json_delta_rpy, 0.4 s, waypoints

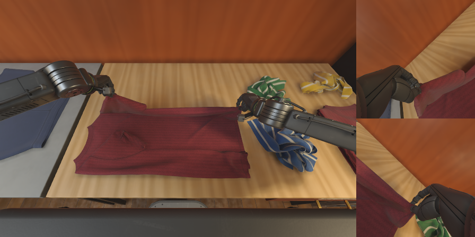R 501 -257 883, 23 0 -97, 97 3 23, 0, tips 14 41 101, 19 51 106, 1 46 104, -11 42 102, -23 44 92. L 507 254 955, 6 0 -100, -100 1 -6, 0, tips 15 -40 102, 18 -51 106, 4 -47 104, -11 -43 102, -24 -44 92. Base. Head 0 56. Camera 124 0 1371, 56 0 -83, 0 -100 0

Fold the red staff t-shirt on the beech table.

{"right": {"position": {"x": -26.0, "y": -0.1, "z": -11.4}, "rotation": {"roll": 0.3, "pitch": -0.8, "yaw": 0.4}, "thumb": {"thumb_x": 5.5, "thumb_y": 30.1, "thumb_z": -23.2}, "index": {"index_x": -3.0, "index_y": -25.1, "index_z": -12.7}, "middle": {"middle_x": 3.0, "middle_y": -9.2, "middle_z": -5.4}, "ring": {"ring_x": 0.0, "ring_y": -1.0, "ring_z": 0.0}, "little": {"little_x": 0.1, "little_y": 0.0, "little_z": 0.0}}, "left": {"position": {"x": -55.7, "y": 0.6, "z": -20.5}, "rotation": {"roll": 0.0, "pitch": -0.2, "yaw": -0.1}, "thumb": {"thumb_x": 4.2, "thumb_y": -31.1, "thumb_z": -23.0}, "index": {"index_x": -1.0, "index_y": 25.4, "index_z": -12.3}, "middle": {"middle_x": -0.3, "middle_y": 9.5, "middle_z": -4.9}}}
